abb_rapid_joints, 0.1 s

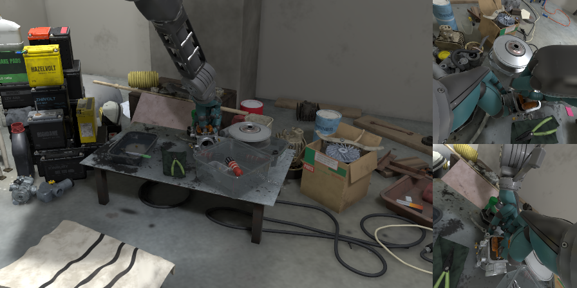R joints 66 3 -139 55 17 6 70, 485 29 95, 2 1 -100, 33 94 2, 0, tips 20 40 106, 19 54 107, 6 45 63, -10 43 56. L joints 57 16 -135 52 51 9 120, 479 65 59, -28 -70 -66, -89 -8 46, 17, tips 15 -24 124, 15 -67 125, 7 -45 63, -10 -43 56. Torso joints 10. Base. Camera 459 -1126 639, 4 89 -46, 100 -4 2
T_ROB_R: MoveAbsJ [65.7,2.5,-138.7,54.7,17.4,6.3,70.2], vmax, fine, tool0;
T_ROB_R: g_MoveTo 0.0;
T_ROB_R: Set_thumb [20.0,39.5,105.6];
T_ROB_R: Set_index [19.0,53.7,107.1];
T_ROB_R: Set_middle [6.4,44.9,63.1];
T_ROB_R: Set_ring [-10.0,42.7,56.3];
T_ROB_L: MoveAbsJ [57.1,15.7,-134.9,51.9,50.8,8.9,119.7], vmax, fine, tool0;
T_ROB_L: g_MoveTo 17.2;
T_ROB_L: Set_thumb [14.8,-24.0,124.0];
T_ROB_L: Set_index [14.7,-67.2,124.9];
T_ROB_L: Set_middle [6.8,-45.2,63.0];
T_ROB_L: Set_ring [-9.9,-42.7,56.1];
Set_torso [10.0];
Set_base [0.0,0.0,0.0];

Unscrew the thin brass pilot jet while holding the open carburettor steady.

T_ROB_R: MoveAbsJ [62.8,-2.9,-141.8,40.0,1.6,27.8,72.7], vmax, fine, tool0;
T_ROB_R: Set_thumb [21.0,57.8,94.9];
T_ROB_R: Set_index [22.8,37.6,97.0];
T_ROB_R: Set_middle [6.4,45.0,63.0];
T_ROB_R: Set_ring [-10.0,42.7,56.2];
T_ROB_L: MoveAbsJ [56.9,16.2,-134.2,52.5,50.8,8.4,119.0], vmax, fine, tool0;
T_ROB_L: g_MoveTo 2.0;
T_ROB_L: Set_thumb [16.6,-33.6,122.0];
T_ROB_L: Set_index [15.7,-59.8,123.2];
T_ROB_L: Set_middle [6.8,-44.7,63.4];
T_ROB_L: Set_ring [-9.9,-42.8,56.4];
